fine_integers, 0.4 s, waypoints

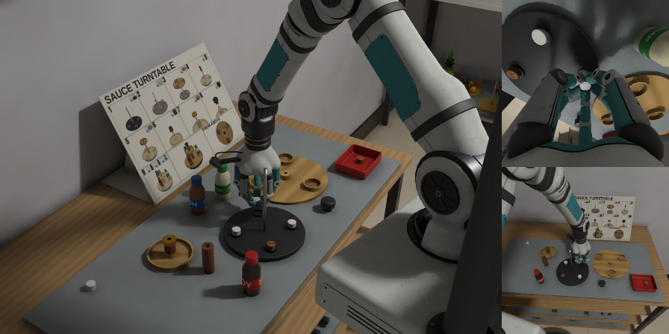R 579 -73 69, 0 0 -100, 13 -99 0, 14, tips 0 -15 146, 15 -5 146, 9 12 147, -9 12 147, -14 -5 147. Base. Camera -256 758 931, 60 -58 -55, -70 -72 0
57949,-7337,6940,-31299,-2072,-17,1431,0,-1532,14633,1457,-480,14610,894,1204,14689,-901,1216,14656,-1447,-484,14674,0,0,0

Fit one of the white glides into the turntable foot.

57687,-7518,6953,-31322,-2052,5,14,0,-450,14016,68,19,13824,-142,-221,13648,54,-122,13724,163,82,13712,-11,-24,-2
